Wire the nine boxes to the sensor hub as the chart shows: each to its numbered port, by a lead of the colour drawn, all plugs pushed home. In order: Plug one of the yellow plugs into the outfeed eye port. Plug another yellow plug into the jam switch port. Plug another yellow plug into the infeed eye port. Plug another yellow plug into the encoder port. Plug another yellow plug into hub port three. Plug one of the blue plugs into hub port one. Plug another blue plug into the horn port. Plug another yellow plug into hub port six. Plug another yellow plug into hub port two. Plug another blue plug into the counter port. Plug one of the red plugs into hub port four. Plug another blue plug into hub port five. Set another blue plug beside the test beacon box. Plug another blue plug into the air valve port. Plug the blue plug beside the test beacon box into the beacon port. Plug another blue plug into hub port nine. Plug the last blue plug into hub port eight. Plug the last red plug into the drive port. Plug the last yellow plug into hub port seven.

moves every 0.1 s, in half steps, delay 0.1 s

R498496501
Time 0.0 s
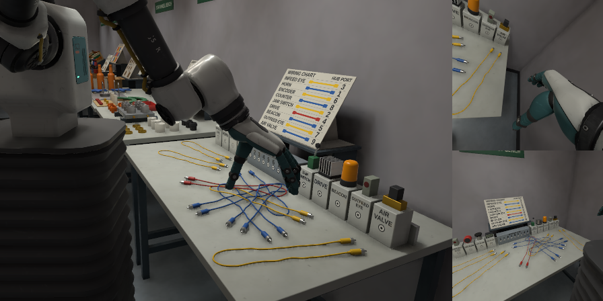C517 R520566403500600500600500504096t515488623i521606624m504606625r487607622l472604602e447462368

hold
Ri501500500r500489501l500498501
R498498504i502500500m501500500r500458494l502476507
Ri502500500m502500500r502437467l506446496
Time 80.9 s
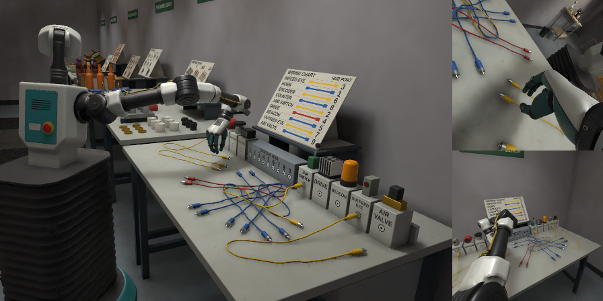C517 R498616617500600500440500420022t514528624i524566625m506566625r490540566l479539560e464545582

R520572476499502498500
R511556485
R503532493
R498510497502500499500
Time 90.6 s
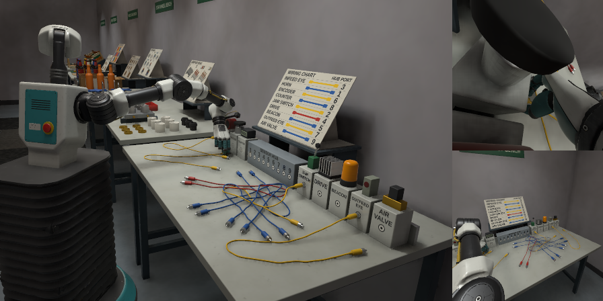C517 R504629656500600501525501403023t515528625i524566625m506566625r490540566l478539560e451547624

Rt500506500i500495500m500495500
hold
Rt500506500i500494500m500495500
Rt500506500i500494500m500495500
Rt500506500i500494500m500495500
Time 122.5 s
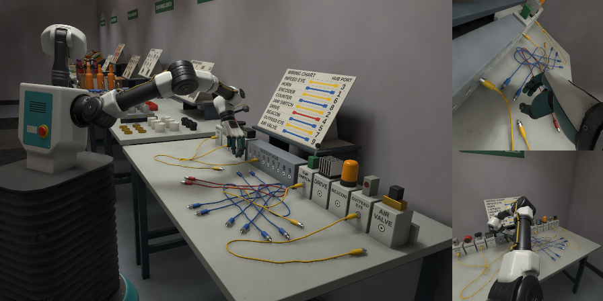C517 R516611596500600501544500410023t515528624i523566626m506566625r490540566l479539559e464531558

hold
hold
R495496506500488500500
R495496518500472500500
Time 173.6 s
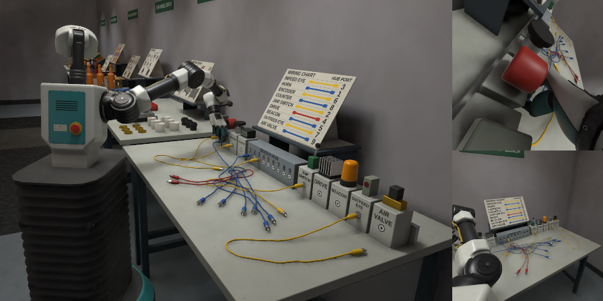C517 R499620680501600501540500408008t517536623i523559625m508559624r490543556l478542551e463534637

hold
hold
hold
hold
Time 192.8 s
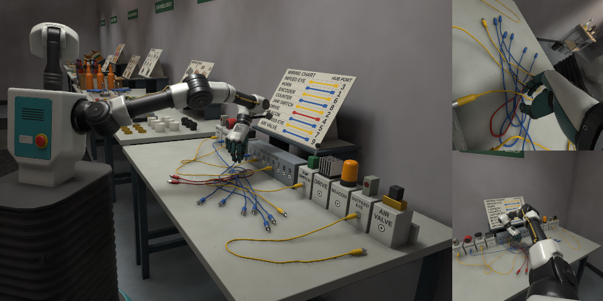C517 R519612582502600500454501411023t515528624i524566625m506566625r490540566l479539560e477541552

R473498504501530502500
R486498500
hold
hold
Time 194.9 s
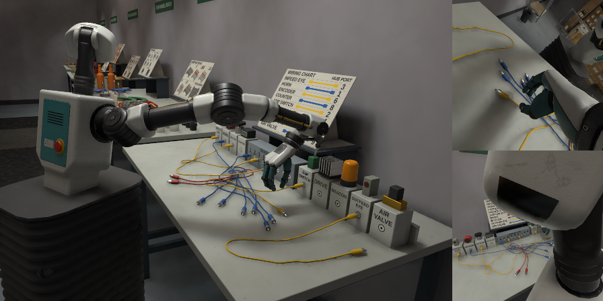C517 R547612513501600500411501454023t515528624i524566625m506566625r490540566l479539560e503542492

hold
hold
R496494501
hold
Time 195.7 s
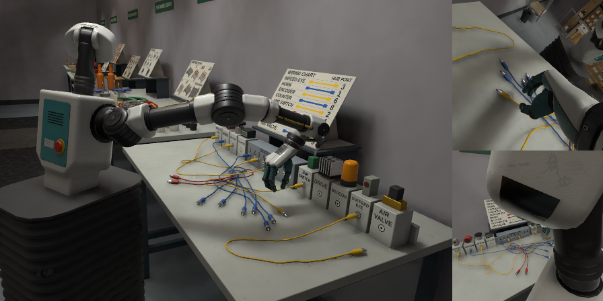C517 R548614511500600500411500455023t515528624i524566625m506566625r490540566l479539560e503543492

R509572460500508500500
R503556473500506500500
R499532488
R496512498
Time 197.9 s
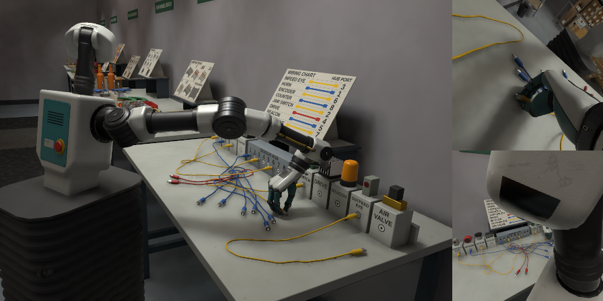C517 R551629504500600500408500460009t515533624i524557625m506557625r490540563l479539556e505552493

R494450499r500500497l500500498
R494446499
R494454502500496500500m499490495r500501497l500500498
R491466509500488500500
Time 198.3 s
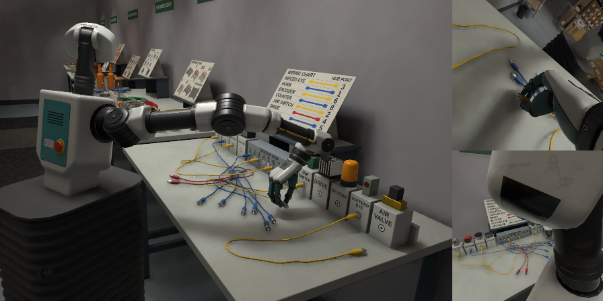C517 R550621504500600500408500460009t515533624i525557625m507558625r490540560l479540554e504549490

R485478520500472500500
R476486536498452501500t503522492r500501498l500501499
R472490547500440500500
R472490551500436500500
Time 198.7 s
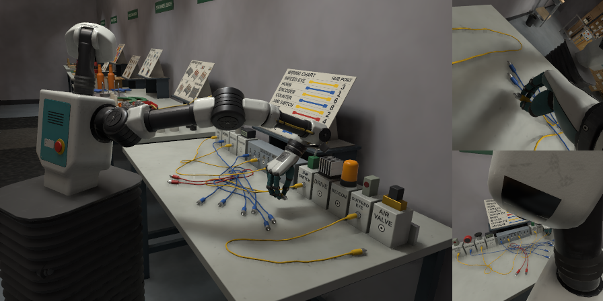C517 R548617508500600500417500444009t515533625i525557625m507557625r490541557l479540552e503544490

R473492548500438500500r499501499l500501499
R473492548500438500500
R473492548500436500500
R473490548500436500500
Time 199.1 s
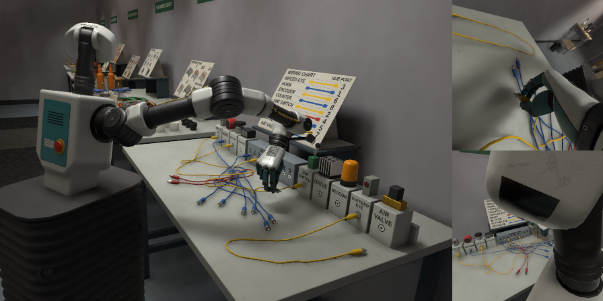C517 R543616518500600500450500413009t515533625i525557625m507557625r490542556l478542551e501536494

R473490548500438500500
R473490548503436500500
R477492540503446500500
R483494529500462500500
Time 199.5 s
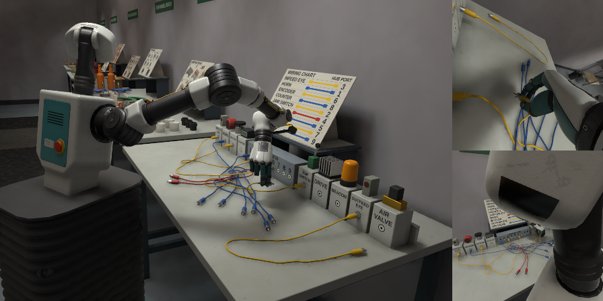C517 R538615528500600500493500400009t515533625i525557625m507557625r490543556l478542551e499529498

R489496515500478500500
hold
R496496501
hold
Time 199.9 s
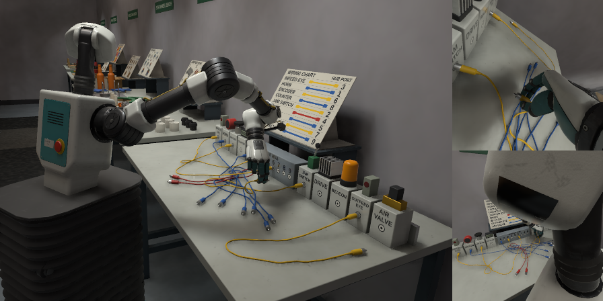C517 R536614532500600500512500401009t515533625i525557625m507557625r490543556l478542551e497525500

hold
hold
hold
R500496500
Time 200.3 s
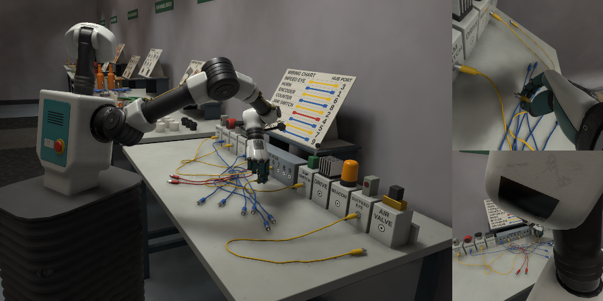C517 R536614532499600500512500401009t515533624i525557625m507557625r490543556l478542551e497525500

R501496502
hold
hold
hold
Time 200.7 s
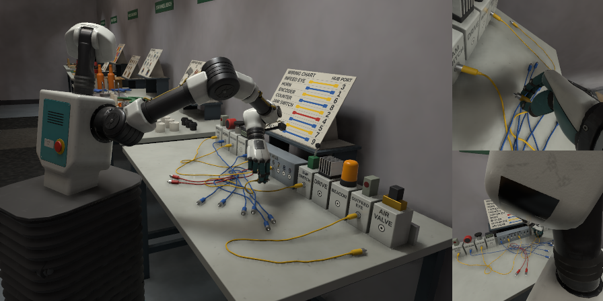C517 R536614532499600500512500401009t515533624i525557625m507557625r490543556l478542551e497525501

Rt504522492r500501500
hold
B501501502
B505504512
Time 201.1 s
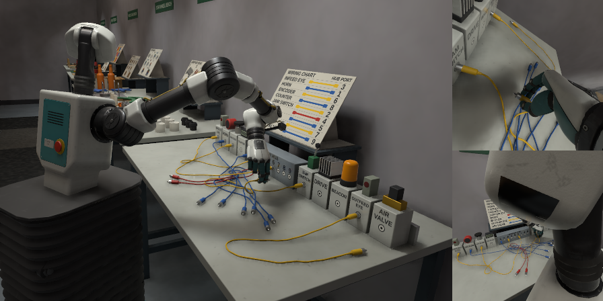C517 R536614532499600500512500401009t516533625i525557625m507557625r490543556l478542551e497525501

B511509529
R496496505499500498500 B517514545
B521519557
B524521564
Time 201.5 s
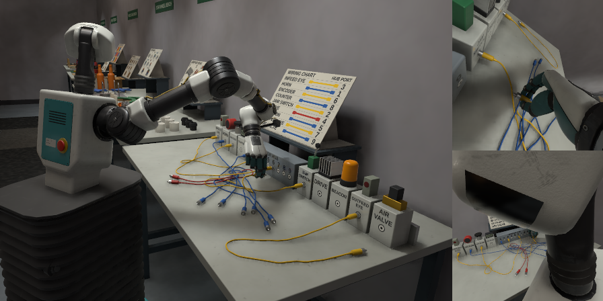C517 R534614550500600501520501402009t516533625i525557625m507557625r490543556l478542551e497525516

B524521565
B522519558
B518516548
B512511533
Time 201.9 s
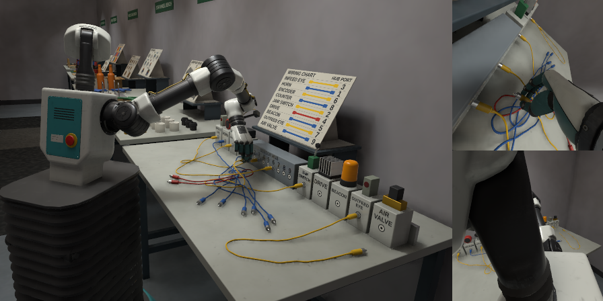C517 R523614592500600500538500407009t516533625i525557625m507557625r490543556l478542551e494525551

B505505515
hold
hold
hold
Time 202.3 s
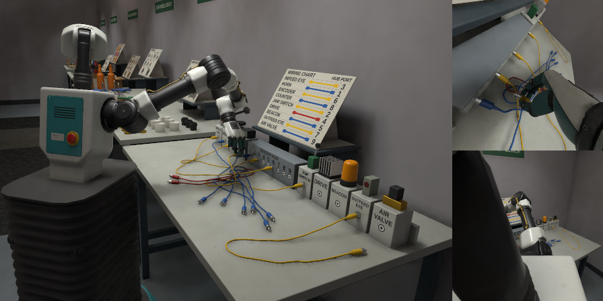C517 R518614605500600500543500410009t516533625i525557625m507557625r490543556l478542551e492526561

hold
hold
hold
hold
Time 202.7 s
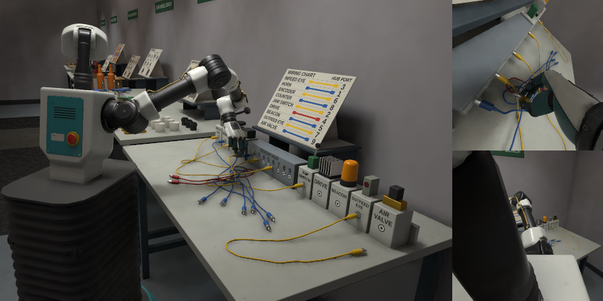C517 R518614605500600500543500410009t516533625i525557625m507557625r490543556l478542551e491525562

hold
hold
R518496515500502500500
R537498528498504501500
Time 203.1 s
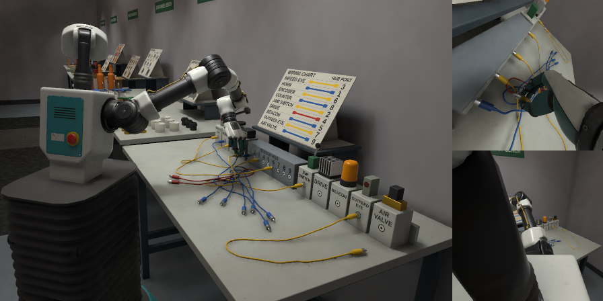C517 R518614604500600500543500410009t516533625i525557625m507557625r490543556l478542551e491525562

R549506534498504501500i497489495m498489494
R545518532498504501500
R528524519
R510522508
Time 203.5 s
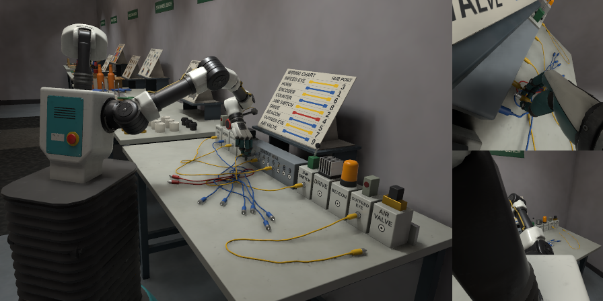C517 R526616610499600499541499409009t516533625i524557625m506557625r490543556l478542551e490528572

R504512502
R507500503m500491495
R510496503502500499500
R508496504
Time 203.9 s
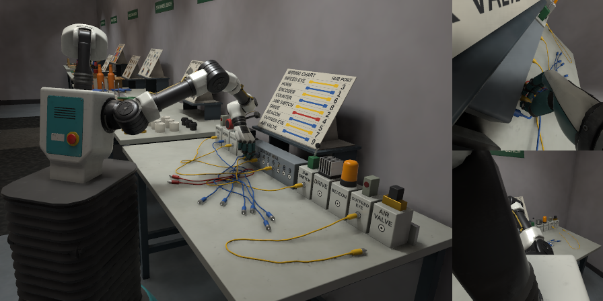C517 R529620612499600499541499409009t516533625i524557625m505557624r490543556l478542551e490530575

R508496504
R508496504
hold
hold
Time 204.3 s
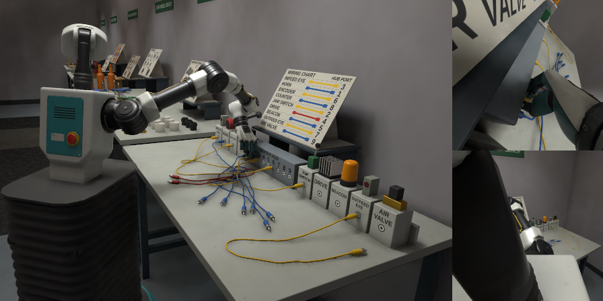C517 R531620613499600499541500409009t515533624i524557625m506557624r490543556l478542551e489531576

hold
R503496500t505526490i497487495m500488494
R504496502t505527489
R508496504
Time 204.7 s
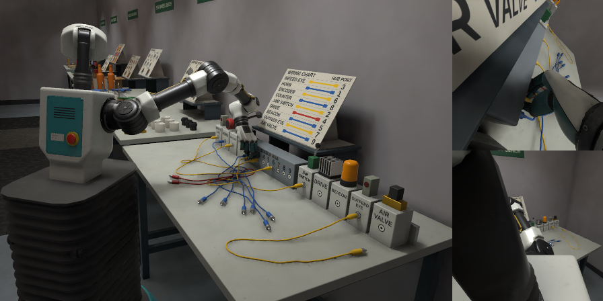C517 R531620613499600499541500409009t515533624i523556625m507557624r490543556l478542551e489531577

R509496506i498486494
R511496505m498487494
R512496506
R512496506
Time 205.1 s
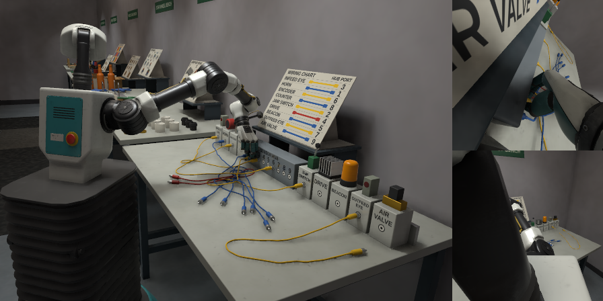C517 R532620614499600499540499409008t514533624i524556625m507557625r490543556l478542551e489532577

R509496506
Rt507527489
hold
hold
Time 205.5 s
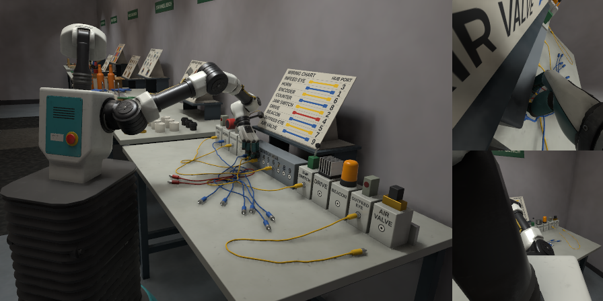C517 R533620614498600499540499409008t513533624i524556625m506557625r490543556l478542551e489533578

hold
R502496503502500496500t509527489
R497496500505500494500
R494496499504500492500
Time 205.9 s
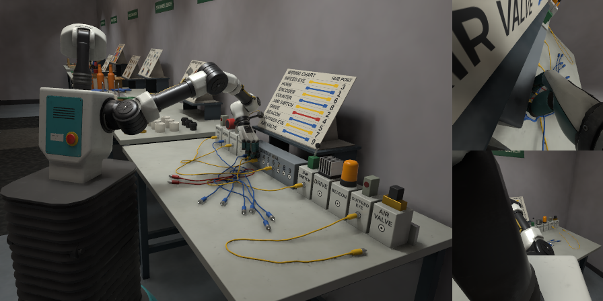C517 R533620614499600499540499408008t514533624i524556625m506557625r490543556l478542551e489533578

R490494497504500492500
hold
hold
hold
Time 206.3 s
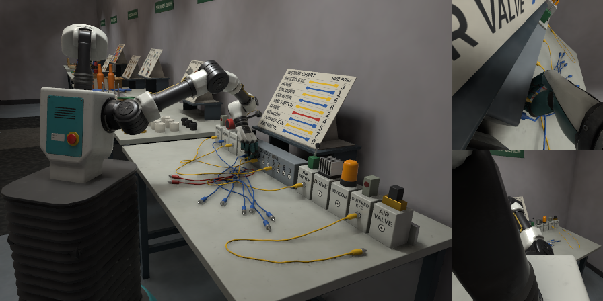C517 R532620614503600501540500409008t516533625i525556625m507557624r490543556l478542551e489531576

R496496498500500500500t503514495i498493497m499494497
R494496499t499500500i500499500m500499500
Rt500498500i500502500m500502500
Rt500496500i500504500m500504500
R497496500t500496500i500504500m500504500
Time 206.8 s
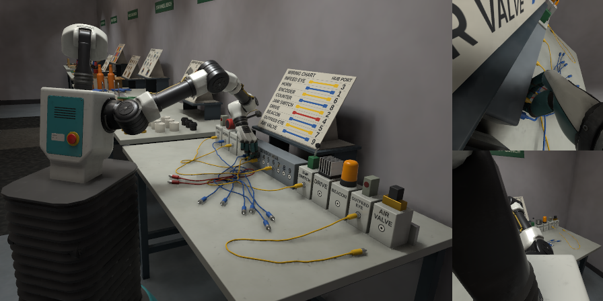C517 R532620614503600501540500409012t516531625i525558626m507559625r490543556l478542551e489530576

Ri500503500m500503500
Rm500502500
Rm500502500
hold
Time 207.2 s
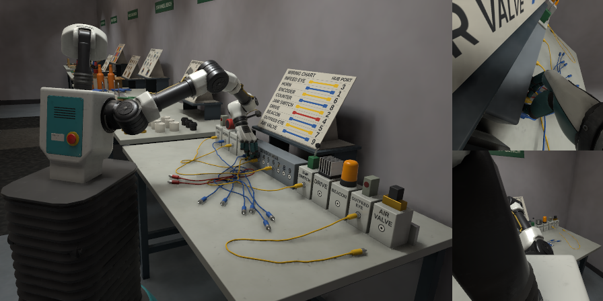C517 R532620614503600501540500409019t516527625i525562625m507562625r490543556l478542551e489530576

R497496500
R497488500
R497472500
R480458489500504500500t500501500i500501500r500499502l500499501
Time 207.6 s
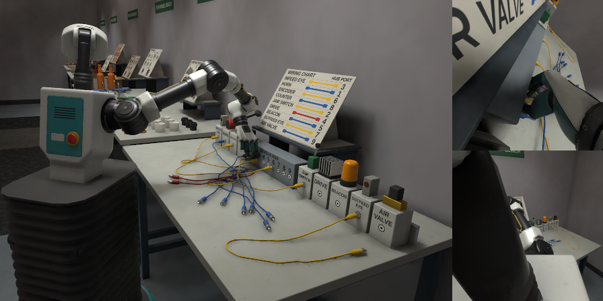C517 R532619614503600501540500408020t516527625i525562625m507563625r490543556l478542551e489530576

R451452476500514500500i499501500r500500504l501497503
R445462467500534500500t500502500i499501500r500499504l501498505
R468480476500558500500i499501500r500497504
R491496484500574503500t499501500r500497504l500500502
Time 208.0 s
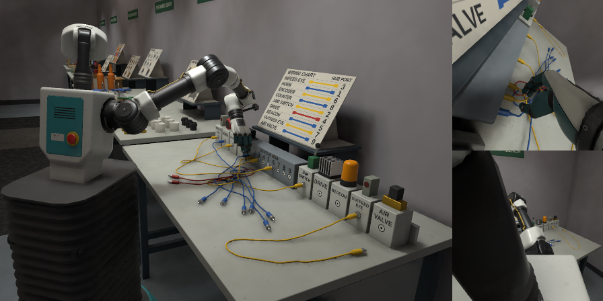C517 R525611610503600501530500405020t516528625i524563625m507563625r490543559l479539554e489526570

R502502489500580503500r500499504l500500502
R504500488500578503500m500501501r500501503
R502498486501578502500r500500502l501500502
R500498486501578502500r500500502
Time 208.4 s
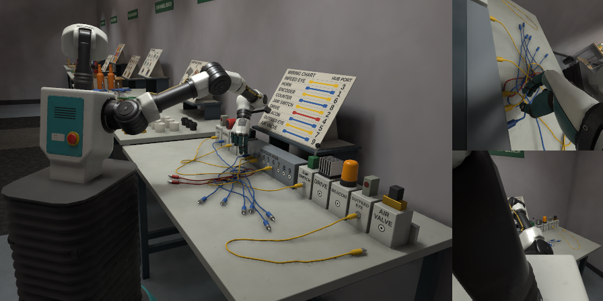C517 R525612608502600499471500404020t515529625i524564625m507564625r490540565l478539557e492532572

R500498486501578502500l500500502
R500498486501578502500
R501498487500578500500l500500501
R501498487500578500500
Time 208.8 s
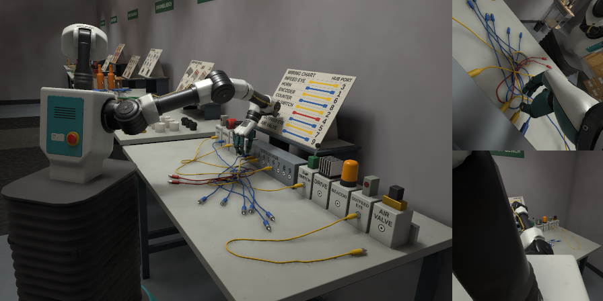C517 R526612605500600499425500434020t515529625i524564625m507564626r490540566l478539559e496539568

R500498486503578500500
R498498487503568500500
R498498490501548502500
R497496495500526500500
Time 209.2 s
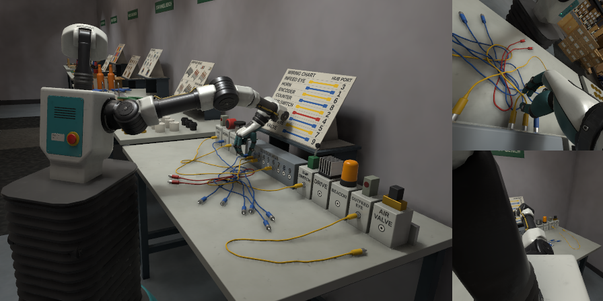C517 R526612603500600500402500479020t515529625i524564625m507564626r490540566l478539560e499543558

hold
R496496498
R498498497500500500500
hold
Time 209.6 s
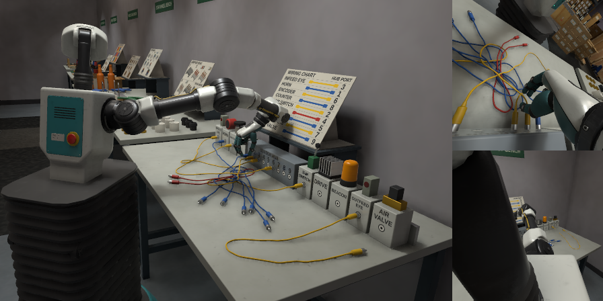C517 R526612603500600500401500486020t515529625i524564625m507564626r490540566l478539560e500544555

hold
B499500499
B493499491
B482497475
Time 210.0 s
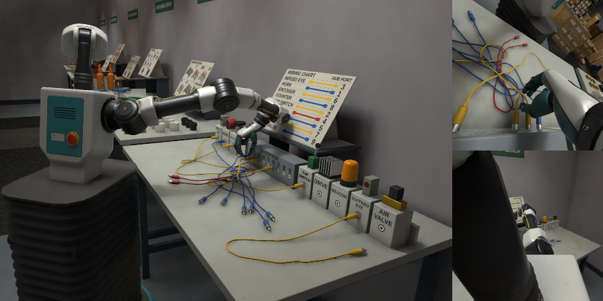C517 R527613602499600499401499487020t515529625i524564625m507564626r490540566l478539560e500545555

B470496458
B460495444
B454494436
B453494434
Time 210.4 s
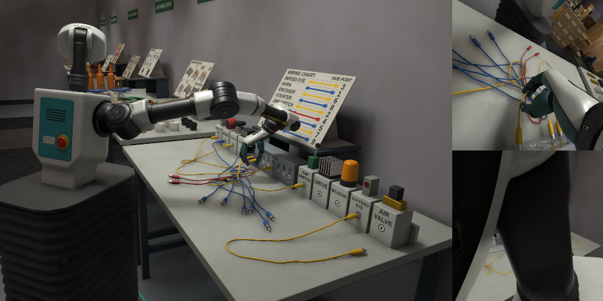C517 R531613566499600500400499500020t515529625i524564625m507564626r490540566l478539560e499545527

B456495439
B463496448
B474496463
B487498481
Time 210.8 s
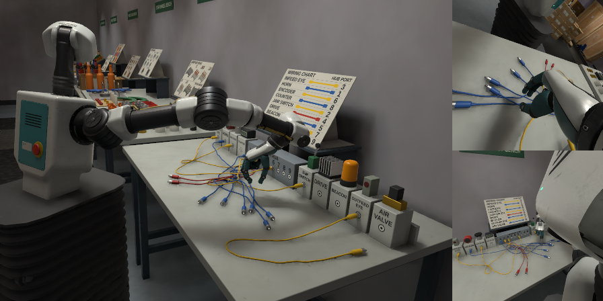C517 R530612521500600500401500517020t515529625i524564625m507564626r490540566l478539560e491544488

hold
hold
hold
hold
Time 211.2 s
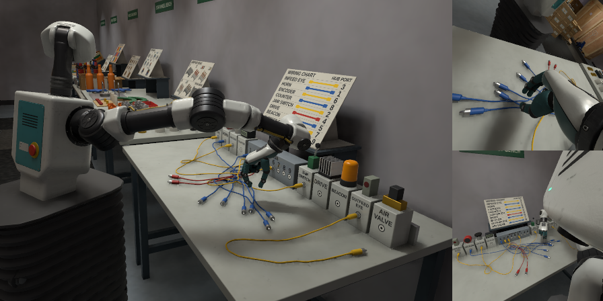C517 R530613518499600499402500519020t515529625i524564625m507564626r490540566l478539560e489544481

hold
hold
hold
hold
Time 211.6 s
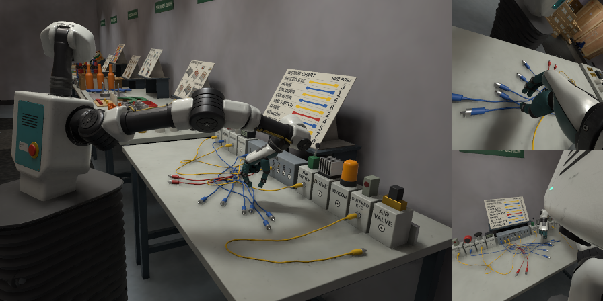C517 R529613517499600500402499519020t515529625i524564625m507564626r490540566l478539560e489545480

R489518474t500503499m500499499
R482540447t501509497i500496499m499495498r500500499l501500499
R477554433t500503500i500497500m500496500r500500499l501500500
R479552439502500499500t501508498i499496499m500497499l500500499
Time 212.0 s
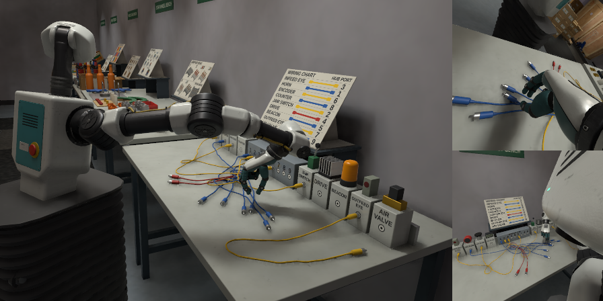C517 R528618511500600500402500519012t515534623i524562625m506561624r490540566l479539559e489547475

R484538460t501515495i499493498m500493497r500500497l500500498
R491522484t500501500i500499500m500499500r500500501l500500501
R494510499t500504498i500497499m500496499r500500499l500500499
R496510501t499489504i501504502m500504503r500500502l500500502
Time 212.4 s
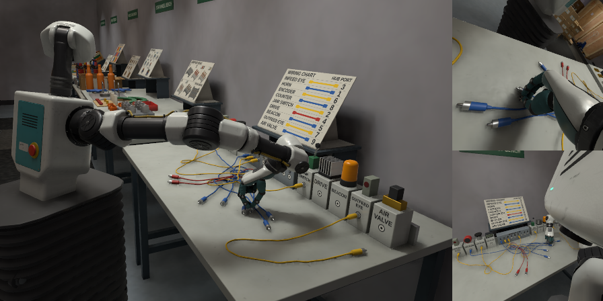C517 R526626504500600501402500519000t516544621i523557624m506557623r490540564l479539558e487554467

R494510499m500503502
R496510498
R496508498t500496501i500501500
Rm500502500
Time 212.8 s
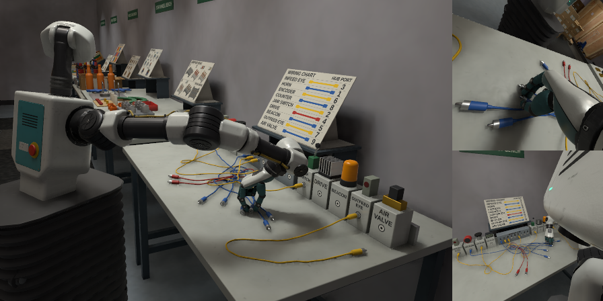C517 R526628504500600500402500519011t515533625i524560626m506559625r490540566l478539560e488554468

R496504498
Rt500501500m500503501
Rm500504502
hold
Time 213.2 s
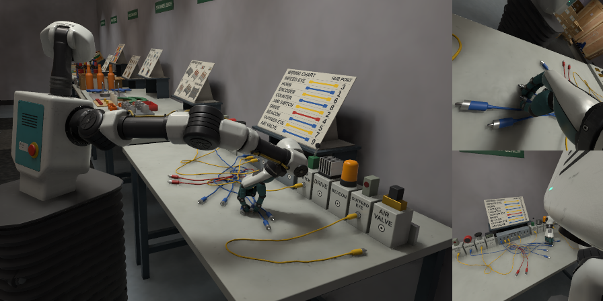C517 R526629504499600501402499519012t515532625i524560625m506559624r490540566l478539560e488554469

Rm500504502
hold
Rt500501499m500505502
hold
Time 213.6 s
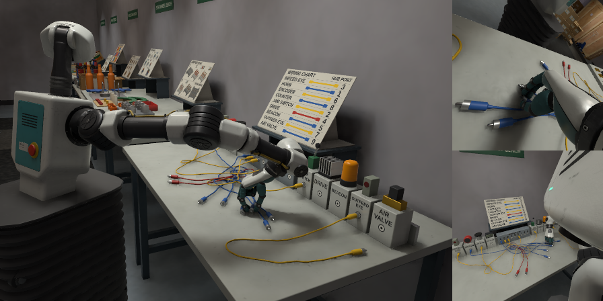C517 R526628504499600501402499519012t515533625i524560625m506559624r490540566l478539560e488554469

hold
Rm500505503
hold
Rm500506503
